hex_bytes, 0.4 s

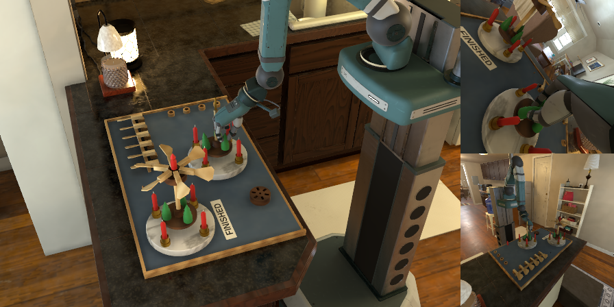R -28 972 1222, -11 98 17, -94 -5 -34, 1, tips 16 35 124, 16 58 125, 7 45 62. Base. Camera 2008, -1 65 76, 100 1 0

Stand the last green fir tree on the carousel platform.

81D7F0886800800800FFF800800800800800800800800800800800800
